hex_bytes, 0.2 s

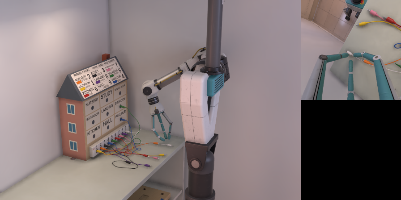R 79 965 2142, 31 94 -16, -83 34 43, 20, tips 0 -16 200, 14 8 200, -14 8 199. Base. Camera 1011, 0 33 94, 100 1 0

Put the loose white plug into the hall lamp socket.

7F27EA8E87F58037F0E36800800800800800800800800800800800800
